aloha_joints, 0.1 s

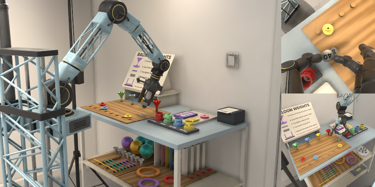R joints 25 34 11 102 11 61 -57, 646 -108 87, -18 32 -93, 83 56 3, 28, tips 0 -28 158, 30 95 176, 0 23 160, -30 95 176. Torso joints 451. Camera -1037 -1296 584, 79 57 -20, 58 -81 -1
[0.442, 0.595, 0.187, 1.778, 0.186, 1.059, -0.987, 0.18, 0.000, -0.028, 0.158, 0.030, 0.095, 0.176, 0.000, 0.023, 0.160, -0.030, 0.095, 0.176, 0.451]

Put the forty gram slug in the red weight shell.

[0.498, 0.632, 0.173, 1.713, 0.163, 1.131, -1.051, 0.09, 0.000, -0.021, 0.155, 0.030, 0.095, 0.176, 0.000, 0.012, 0.155, -0.030, 0.095, 0.177, 0.451]
